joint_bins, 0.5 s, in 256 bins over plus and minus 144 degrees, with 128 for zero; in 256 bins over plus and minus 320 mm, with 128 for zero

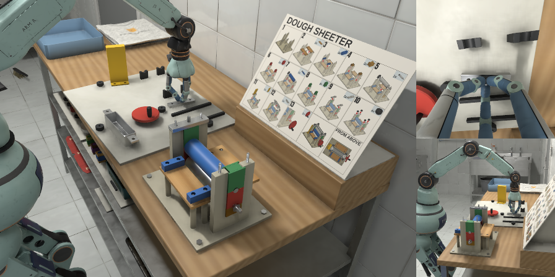R joints -5 42 79 -1 51 40, 577 58 38, 0 1 -100, 83 -56 0, 3, tips 0 -9 146, 9 6 147, -8 4 146. Torso joints 280. Base. Camera 13 -978 660, 46 69 -56, 84 -54 2

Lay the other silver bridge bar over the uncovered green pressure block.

132 121 130 129 133 124 0 128 129 128 127 127 127 129 127 127 128 128 128 128
